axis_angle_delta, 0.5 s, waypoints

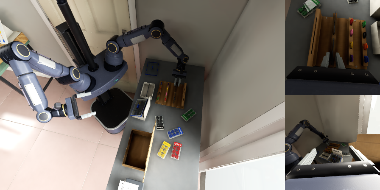R 385 -219 393, 39 91 -16, 90 -41 -12, 110. L 532 413 50, 26 -43 -86, -85 -52 0, 20. Base. Camera 869 -263 1131, -38 32 -87, 70 71 -4

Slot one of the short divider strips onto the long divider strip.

right position: 0.0 0.0 0.0
left position: 0.0 0.0 0.0; rotation: 0.70 -0.44 0.55 0.1; gripper: 0.0
base: 0.0 0.0 0.0
